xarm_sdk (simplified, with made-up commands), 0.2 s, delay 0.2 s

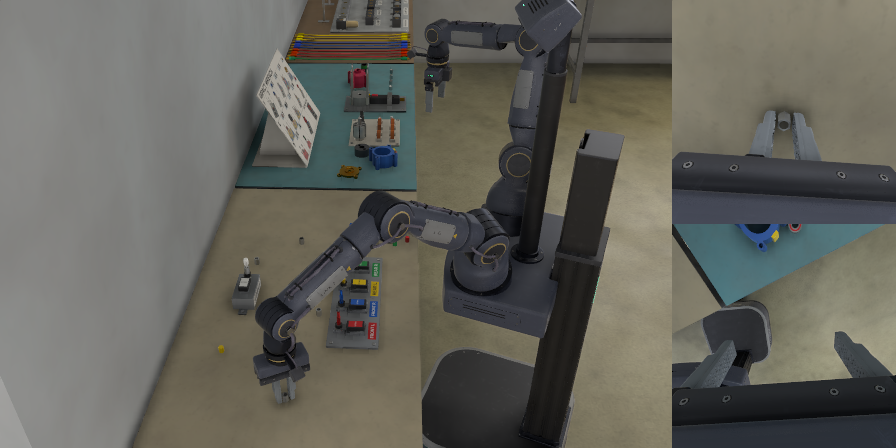R 377 -388 246, 0 0 -100, 0 -100 0, 110. L 343 707 18, 0 0 -100, 67 74 0, 19. Base. Camera -231 1576 1177, 37 -74 -57, -90 -43 -3
right.set_servo_cartesian([376.8, -388.0, 246.2, 179.9, 0.1, -0.1])
right.set_gripper_position(850)
left.set_servo_cartesian([343.0, 706.7, 18.0, 180.0, 0.1, 137.7])
left.set_gripper_position(144)
base.move(0.0, 0.0, 0.0)

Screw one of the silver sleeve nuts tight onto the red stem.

right.set_servo_cartesian([376.8, -388.0, 246.2, 179.9, 0.0, -0.1])
left.set_servo_cartesian([343.3, 704.6, 21.9, 180.1, 0.0, 138.5])
left.set_gripper_position(66)
